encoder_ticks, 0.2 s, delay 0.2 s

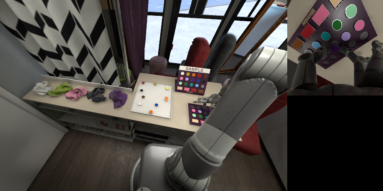R joints 31 32 -6 107 -7 48 -93, 486 -306 55, 1 1 -100, 77 63 1, 26, tips 0 -26 175, 30 113 166, 0 23 178, -30 114 166. Torso joints 758. Base. Camera 15 164 771, 62 6 -78, 10 -99 0
2405,2409,1982,3270,1973,2592,994,26,0,-26,175,30,113,166,0,23,178,-30,114,166,758,0,0,2048

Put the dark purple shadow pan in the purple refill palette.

2403,2413,1980,3272,1975,2582,998,12,0,-24,175,30,113,166,0,21,177,-30,118,162,759,0,0,2048
